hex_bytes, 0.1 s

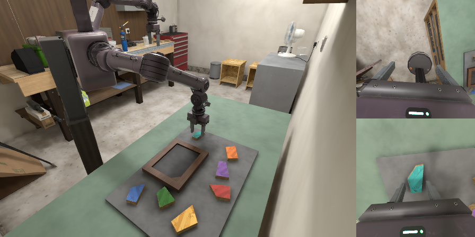R 102 591 809, 0 100 0, 81 0 -58, 54. L -171 204 1344, 0 100 0, 55 0 -83, 110. Base. Camera 638, -1 53 85, 100 1 0

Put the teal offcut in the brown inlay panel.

80280081D800800800B4C800800800800800800000800800800
